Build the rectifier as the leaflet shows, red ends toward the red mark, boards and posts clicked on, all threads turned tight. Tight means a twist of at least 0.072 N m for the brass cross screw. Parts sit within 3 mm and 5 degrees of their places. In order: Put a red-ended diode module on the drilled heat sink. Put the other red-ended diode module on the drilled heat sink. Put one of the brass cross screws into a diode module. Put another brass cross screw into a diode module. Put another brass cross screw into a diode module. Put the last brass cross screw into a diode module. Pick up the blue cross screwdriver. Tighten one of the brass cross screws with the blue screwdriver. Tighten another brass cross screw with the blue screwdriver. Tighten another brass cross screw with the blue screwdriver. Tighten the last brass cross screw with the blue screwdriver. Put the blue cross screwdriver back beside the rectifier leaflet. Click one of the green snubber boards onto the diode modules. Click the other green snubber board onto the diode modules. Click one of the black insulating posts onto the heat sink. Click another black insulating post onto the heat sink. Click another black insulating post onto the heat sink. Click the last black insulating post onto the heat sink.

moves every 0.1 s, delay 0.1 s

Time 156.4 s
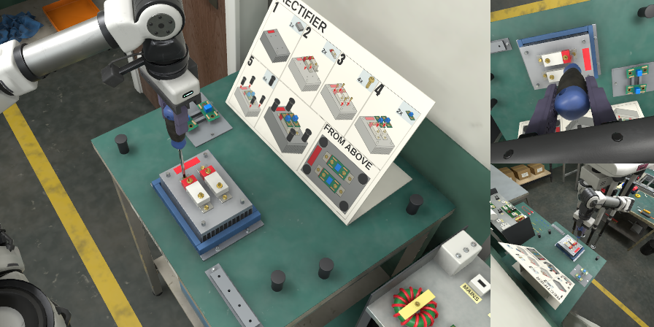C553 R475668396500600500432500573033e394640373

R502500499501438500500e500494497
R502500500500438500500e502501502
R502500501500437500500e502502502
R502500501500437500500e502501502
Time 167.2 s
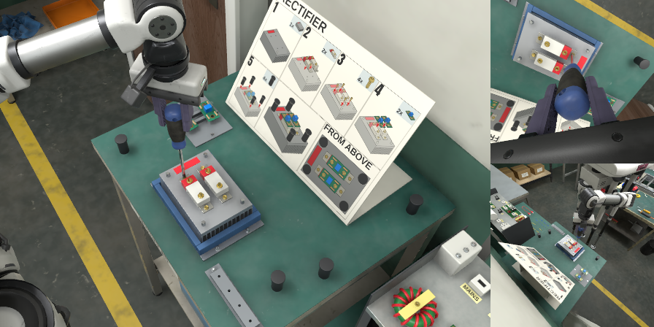C553 R475668396500600500401499517033e393636370

R503500501501438500500e502499501
R502500501501437500500e501500501
R501500501501437500500e501500500
R501499502500437500500e502502502
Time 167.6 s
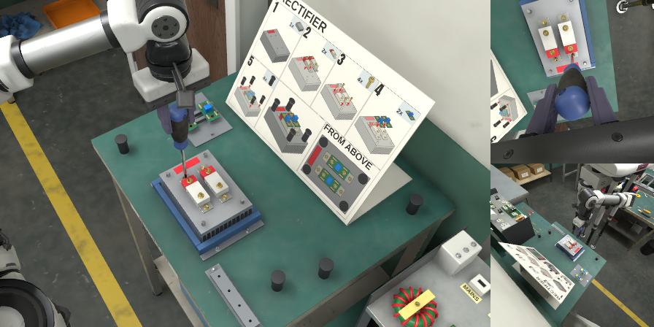C553 R476668396500600500423500436033e394636371

R501499502500438500500e502502502
R501500502500438500500e502501502
R500500502501438500500e501500500
R500500502501437500500e501500500
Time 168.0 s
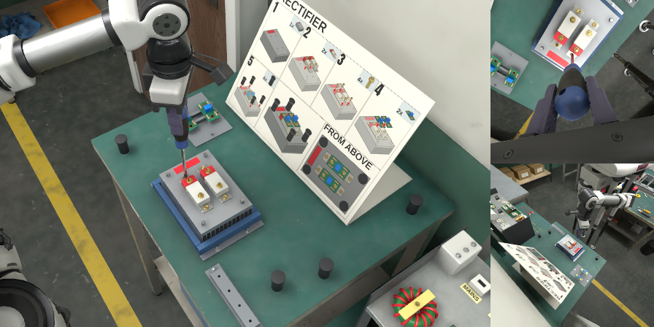C553 R476668397500600500500500400033e394636371

R499500502501437500500e500500500
R499500502500437500500e500499500
R498500502500438500500e500500500
R498500501500438501500e500501500
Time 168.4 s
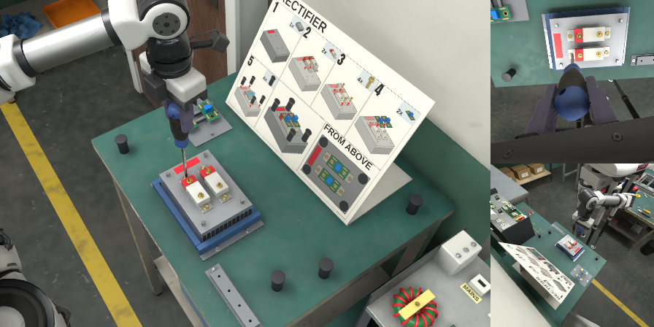C553 R476668398500600500576500435033e394636371

R497499501501438501500e499501500
R498499500501437501500e498500499
R498500500501441500500e498502500
R499503500500461500500
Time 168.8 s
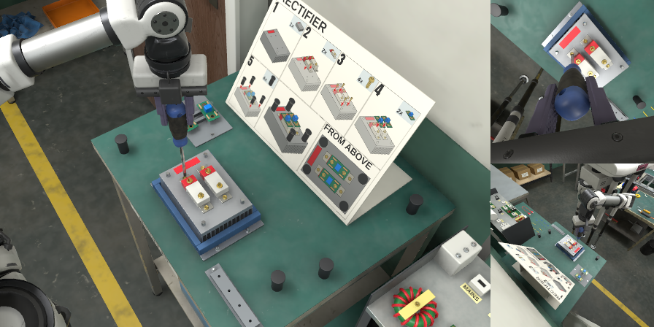C553 R475668398500600500599500516033e394636371

R499506500
hold
hold
R501501500
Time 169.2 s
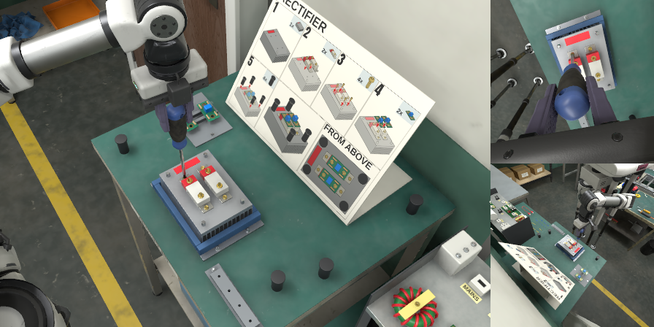C553 R475670398500600500587500549033e393637371

hold
hold
R501501500500524499500
R502501500499548499500e501510505
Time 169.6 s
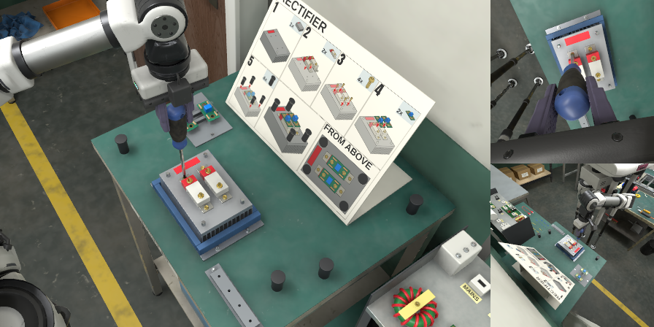C553 R475670398499600500588501548033e393637371

R503501500499561499500e502509505
R503501500499563499500e500502501
R503501499499563499500e500500500
R503501498499563499500e499501500
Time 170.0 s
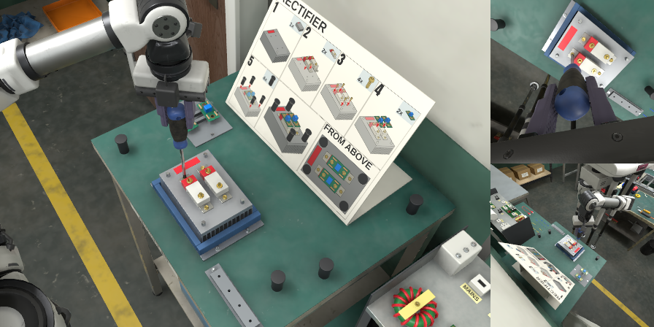C553 R476670398499600500597501477033e394639373

R502501498499563499500e500504502
R502501498499563499500e499505502
R501501498499562499500e498501499
R501501497499562499500e498503500
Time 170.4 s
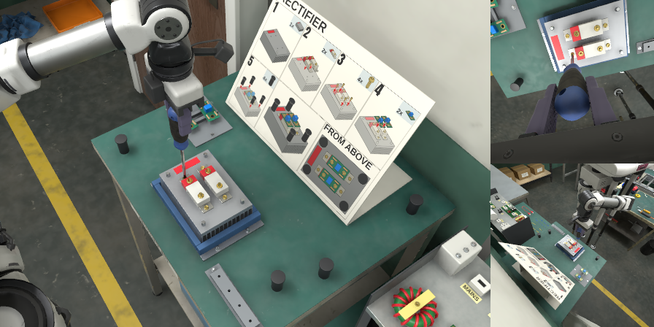C553 R476670398499600501545501411033e395640373

R501501497498563499500e498500499
R500501497498563499500e498502500
R499501498498562499500e497501499
R499501498498562499500e497502499
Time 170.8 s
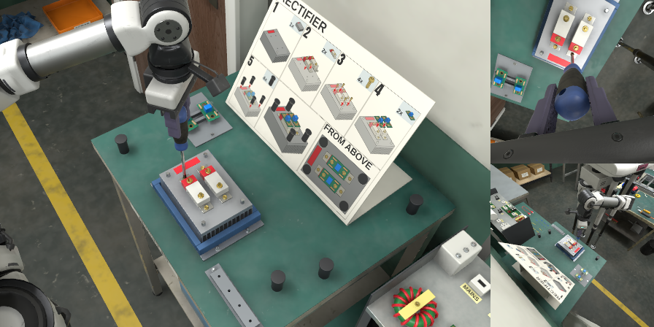C553 R476670397499600501461501408033e394639373

R499501498498563499500e498503500
R499501498498563499500e497501499
R498501499498563499500e498504501
R498501500498562500500e498502500
